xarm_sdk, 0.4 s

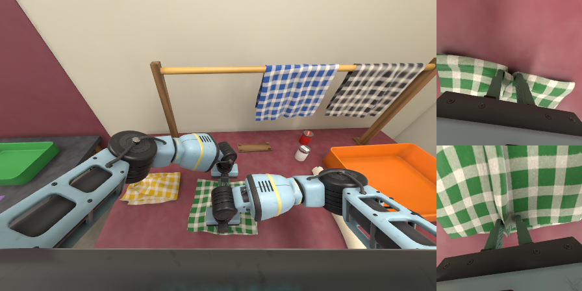R 295 -14 814, 0 1 -100, 2 -100 -1, 24. L 482 -26 814, 0 0 -100, 0 -100 0, 25. Base. Head 0 45. Camera 114 0 1431, 71 0 -70, 0 -100 0
right.set_servo_cartesian([295.0, -14.1, 814.5, -179.7, 0.2, 1.4])
right.set_gripper_position(188)
left.set_servo_cartesian([481.8, -25.7, 814.0, 180.0, 0.2, 0.2])
left.set_gripper_position(195)
base.move(0.0, 0.0, 0.0)
head.move(0.1, 44.8)

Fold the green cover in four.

right.set_servo_cartesian([295.0, -14.7, 811.5, -179.6, 0.2, 1.4])
right.set_gripper_position(177)
left.set_servo_cartesian([481.4, -25.8, 811.0, 179.8, 0.6, 0.2])
left.set_gripper_position(176)
